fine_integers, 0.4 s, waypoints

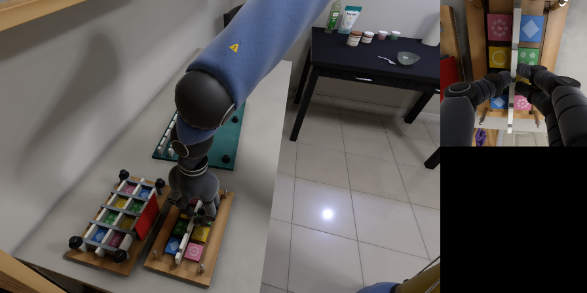R 377 -868 76, 1 -2 -100, -36 93 -3, 3, tips 0 -14 176, 15 11 179, -15 12 178. Base. Camera 598 -643 623, -58 -41 -70, -60 80 3
37727,-86845,7649,-5714,30795,-415,271,0,-1368,17643,1517,1141,17855,-1517,1165,17774,0,0,0

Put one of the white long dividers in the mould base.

37738,-86840,7476,-5717,30801,-529,0,0,-422,17299,1517,303,17562,-1517,531,17541,-4,-10,-1
